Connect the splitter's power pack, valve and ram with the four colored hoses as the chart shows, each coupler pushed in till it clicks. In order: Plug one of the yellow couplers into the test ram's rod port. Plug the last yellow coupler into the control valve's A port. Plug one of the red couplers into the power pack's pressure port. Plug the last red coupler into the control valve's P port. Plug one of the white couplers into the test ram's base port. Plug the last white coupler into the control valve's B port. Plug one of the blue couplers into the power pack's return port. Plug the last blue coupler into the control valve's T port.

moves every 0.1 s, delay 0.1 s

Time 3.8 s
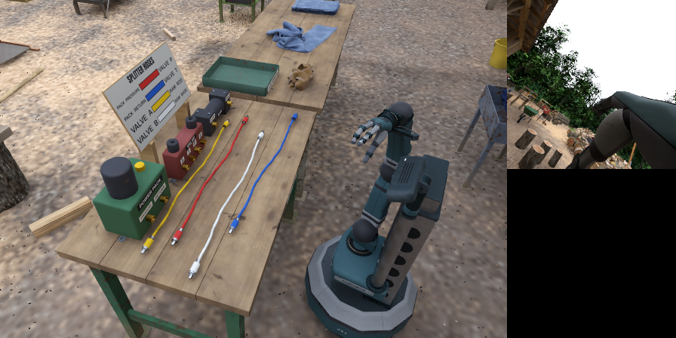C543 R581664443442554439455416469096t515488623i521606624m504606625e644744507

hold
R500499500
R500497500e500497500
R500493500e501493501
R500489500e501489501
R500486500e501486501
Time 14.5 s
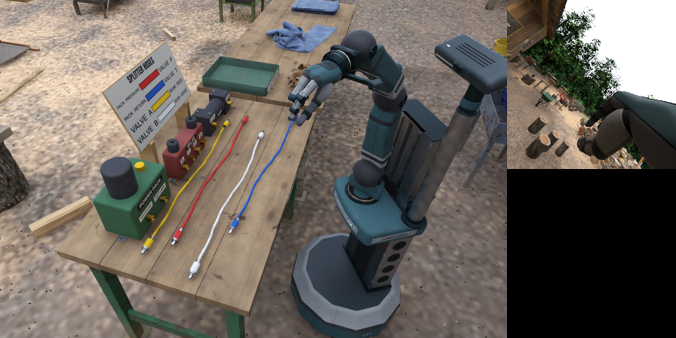C543 R516604396448573456448432448016t515525624i515568625m506544574e605643483

R440530528504512499500
R442530532505512499500
R443531535505512499500
R445531539504512498500
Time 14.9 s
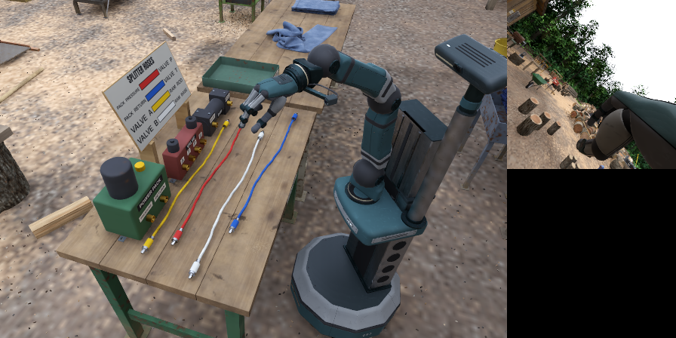C543 R493617408444577470439436453017t515524624i515569625m506544574e600643481

R448531542504512498500
R451531544504511498500
R454532547504511498500
R457532550503511497500
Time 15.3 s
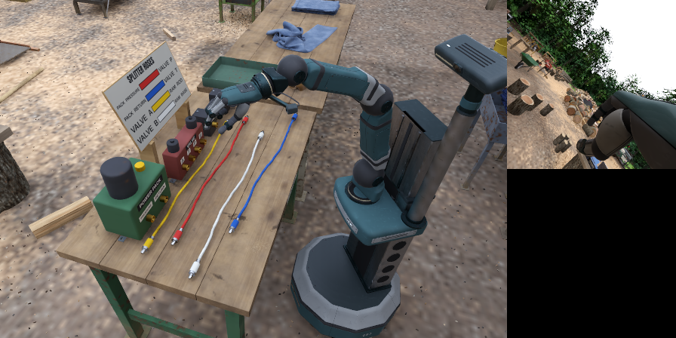C543 R475628423443580481431440459017t515524624i515569625m506544574e596644480

R460531552503511497500
R462532553503511498500
R465532555503511498500
R468532558503511497500
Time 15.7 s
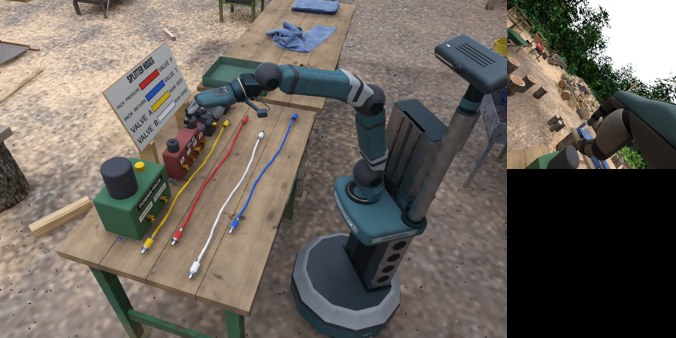C543 R459642444444582493423445469017t515524624i515569625m506544574e591645481

R472532559503510497500
R475533560503510497500
R478532561503510497500
R481533562503510496500
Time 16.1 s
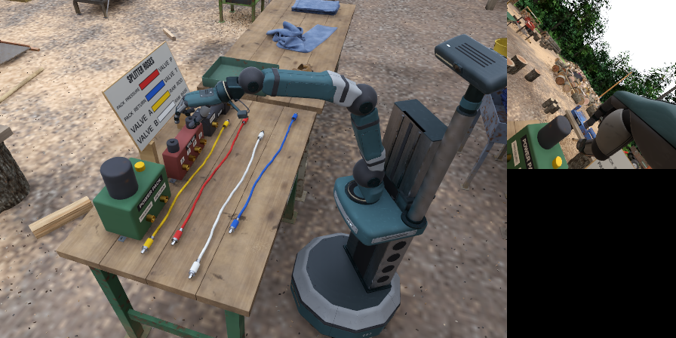C543 R447657471448585505416450480017t515524624i515569625m506544574e584646485

R484533563502510497500
R488532564502510497500
R491532564502510496500
R494533564502510496500
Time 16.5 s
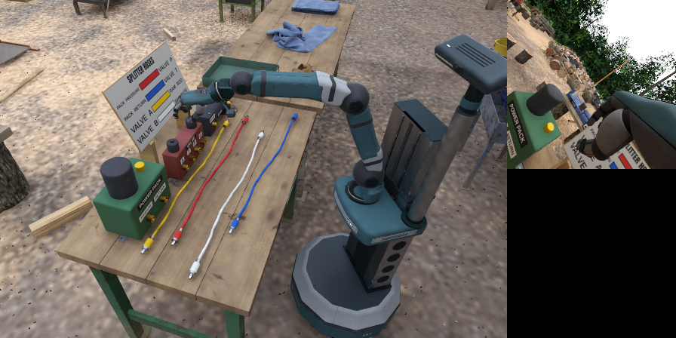C543 R443669493453587513412454489017t515524624i515569625m506544574e581648488

R497533564502510497500
R501532564502510497500
R504532564502510496500
R507534564501510496500
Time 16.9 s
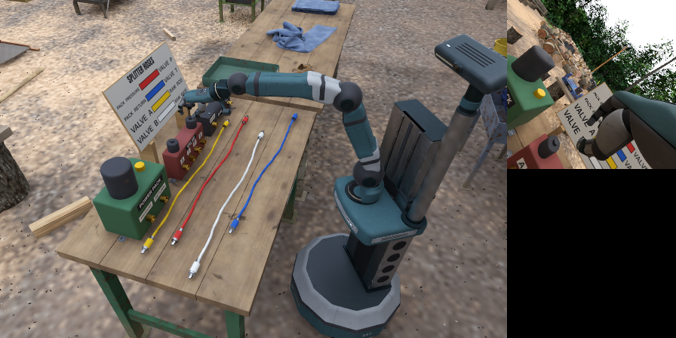C543 R442684522461589522409460502017t515524624i515569625m506544574e576650495

R510533563501510496500
R513533563501509496500
R516532563501509496500
R519532561501509496500
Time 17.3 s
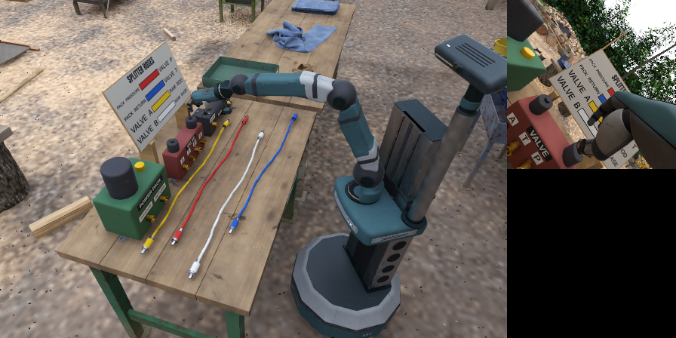C543 R446696544468591527407464513017t515524624i515569625m506544574e574652500

R523533560501509496500
R526533559500510497500
R529533558500510497500
R532532555500509496500
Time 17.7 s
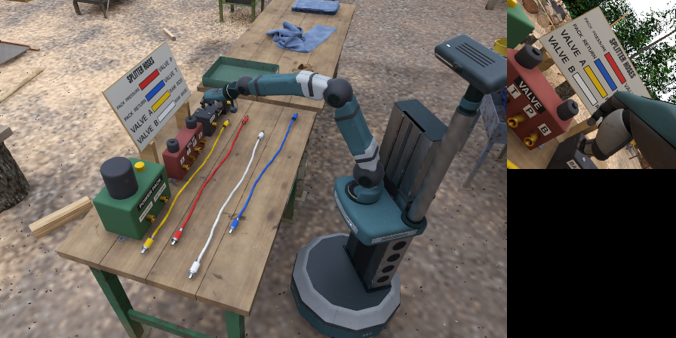C543 R456710568477592530408469525017t515524624i515569625m506544574e573654507

R534534553500509496500
R534536552500509496500
R527542547500508497500
R515551538500505497500
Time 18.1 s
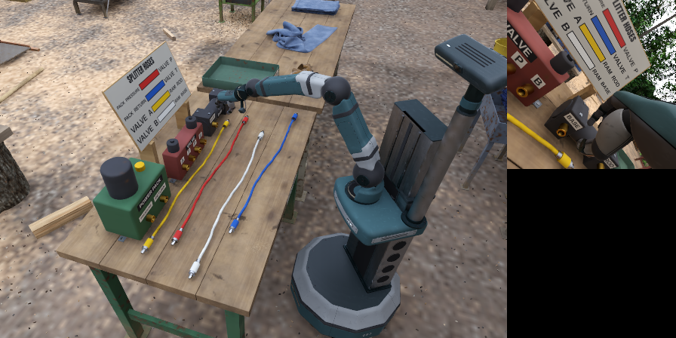C543 R470725590486594532411474537017t515524624i515569625m506544574e573656514

R504553526500503498500
R496546515
R494532507
R495518502
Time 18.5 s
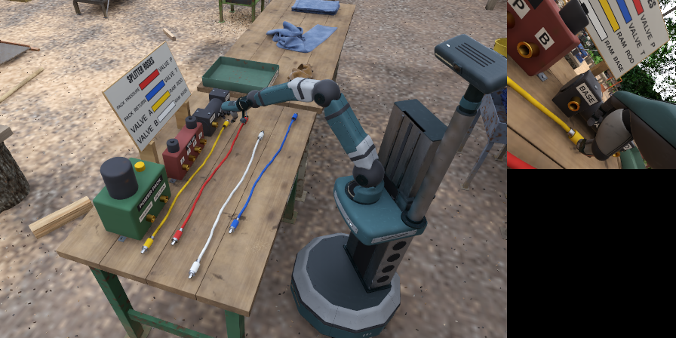C543 R471745599489594532412476540017t515524624i515569625m506544574e567663523

R497508501
R499503500
R500501500
hold
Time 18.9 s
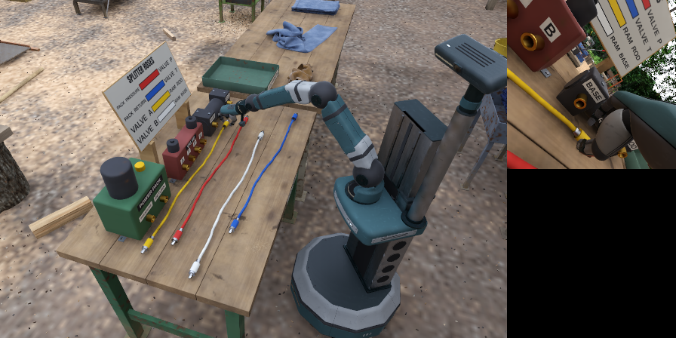C543 R470748599489594533412476540017t515524624i515569625m506544574e564666524

hold
R498505502
R495510503
R494513504
R495513504
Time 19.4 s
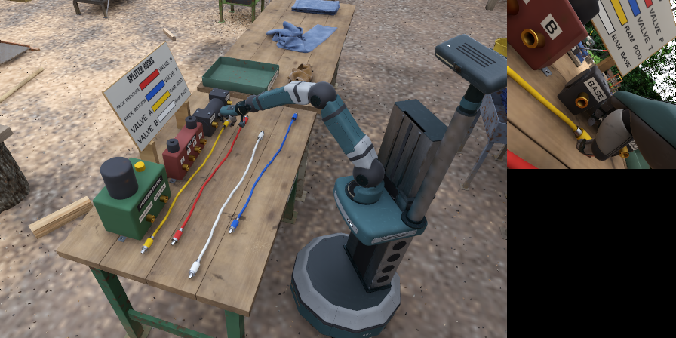C543 R469751600489594533412476540017t515524624i515569625m506544574e563668526

R497513503
R499513501500500499500
R503509499499498495500
R506504498498497491500
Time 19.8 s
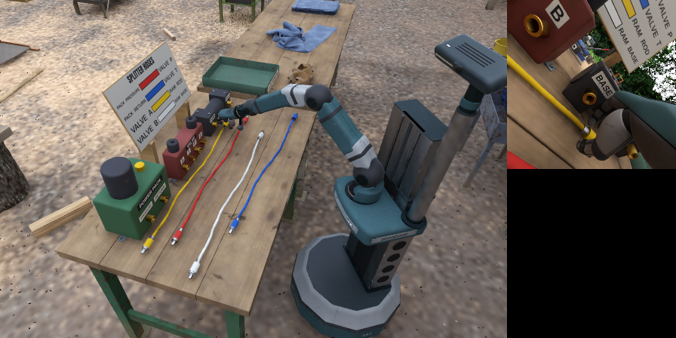C543 R468756601490594532411477540017t515524624i515569625m506544574e561671527

R507502498497496489500
R507503498497495488500
R507504498497495488500
R508505499497496490500i500497500
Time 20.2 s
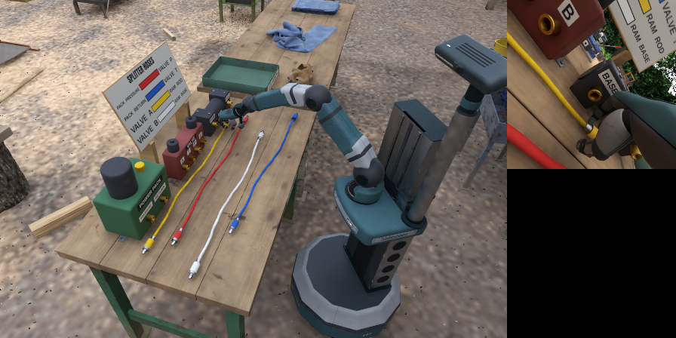C543 R471757600502596529406492534018t515524624i515572626m506544574e560672528

R506505500498498493500
Ri500495500
R502506500499500498500
Ri501494499
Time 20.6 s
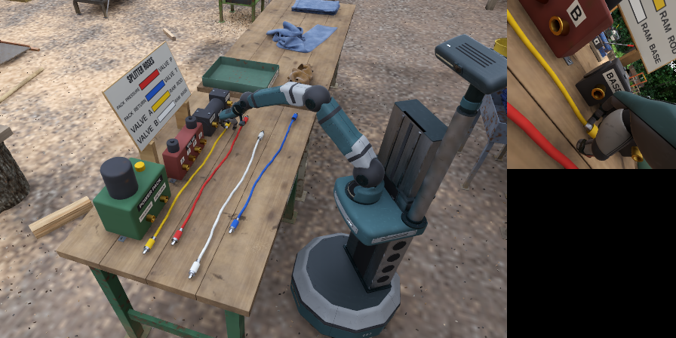C543 R472756600508596528405499531019t515524624i514573626m506544574e560672528

R503506501i501493499
R500504501497503500500i502493499
R494500501493507502500i501494499
R491499501491510502500
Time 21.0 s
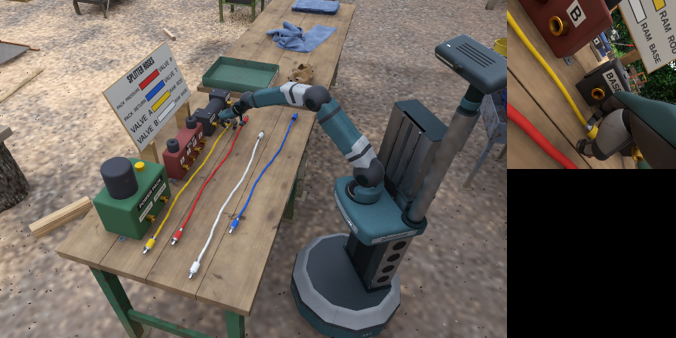C543 R472756600508596526406498534017t515524624i515569625m506544574e559673528

R492502501492509502500i501497500
R495505501495506502500
R498506500497503501500
R502505498500500500500i500500501
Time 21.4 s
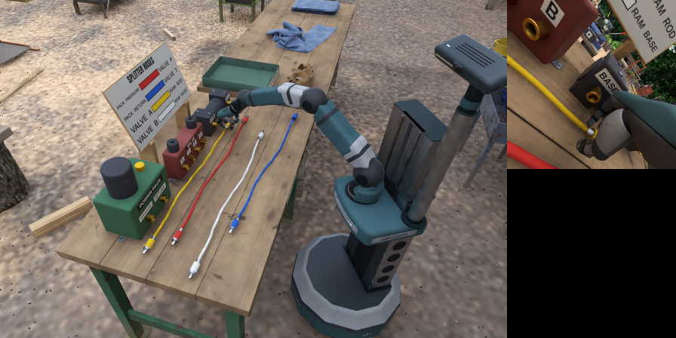C543 R469757600507598516410500544016t515524624i516566625m506544574e558676530

R508502497502498499500i499501500
R511500497505494499500i499502500
R511500497508490498500i499502500
R508500498511488497500
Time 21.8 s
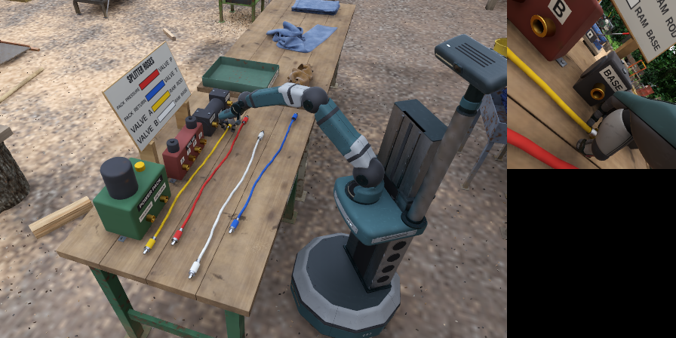C543 R471758599508598518409499541016t515524624i516567625m506544574e559674529

R507501498511487496500i500502500
R506501498511487496500
R506501498511488496500
R505500498509491497500
